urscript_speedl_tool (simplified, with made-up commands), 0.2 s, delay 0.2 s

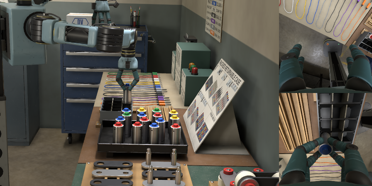R -38 473 1885, 0 100 0, -100 0 -2, 7, tips 19 -11 130, 19 12 130, -19 15 131, -19 -15 131. L -181 266 2235, 0 100 0, 44 0 -90, 112, tips 19 66 131, 19 -66 131, -19 -66 131, -19 66 131. Base. Camera 603, 1 26 97, 100 -3 0

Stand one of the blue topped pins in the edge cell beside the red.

right: speedl(in_tool([0.003, 0.002, 0.063, 0.00, 0.00, 0.00]), a=5)
right: rq_move(255)
right: set_thumb([0.000, 0.000, 0.000])
right: set_index([0.000, 0.000, 0.000])
right: set_middle([0.000, 0.000, 0.000])
right: set_ring([0.000, 0.000, 0.000])
left: speedl(in_tool([0.000, 0.000, 0.000, 0.00, 0.00, 0.00]), a=5)
left: rq_move(0)
left: set_thumb([0.000, 0.000, 0.000])
left: set_index([0.000, 0.000, 0.000])
left: set_middle([0.000, 0.000, 0.000])
left: set_ring([0.000, 0.000, 0.000])
set_base([0.000, 0.000, 0.00])
